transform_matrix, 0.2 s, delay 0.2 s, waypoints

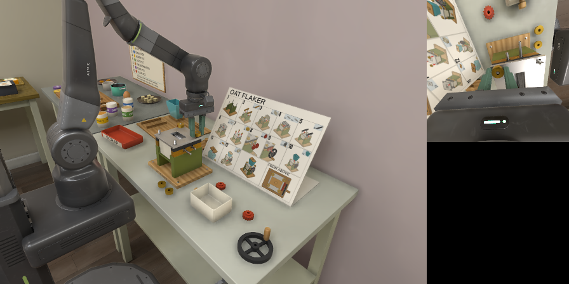R 435 -104 1020, 0 0 -100, -99 13 0, 26. Base. Camera -84 -776 1431, 59 66 -47, 76 -66 2
matrix: -0.135 -0.991 -0.004 0.435 -0.991 0.135 0.002 -0.104 -0.001 0.005 -1.000 1.020; gripper: 0.026
base: 0.000 0.000 0.000

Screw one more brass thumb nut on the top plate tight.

matrix: -0.887 -0.461 -0.002 0.435 -0.461 0.887 0.004 -0.105 0.000 0.004 -1.000 1.021; gripper: 0.016
